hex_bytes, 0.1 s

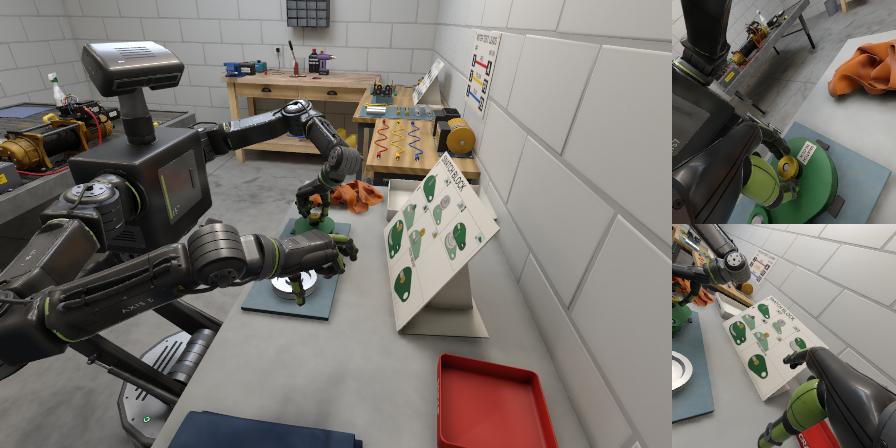R -12 392 498, 36 89 27, 71 -45 55, 96, tips 15 -12 123, 24 105 124, 6 106 125, -10 40 66, -22 39 60. L -54 499 915, -1 100 0, 83 1 -55, 38, tips 15 -22 124, 24 -75 126, 6 -75 126, -10 -40 65, -21 -39 59. Base. Camera 575, 1 50 87, 100 -2 0

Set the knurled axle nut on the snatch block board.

800800800800800800000800800800800800800800800800800800800800800800800800800800800800C048017DE80B80084480480084380480080080E800800800800800800
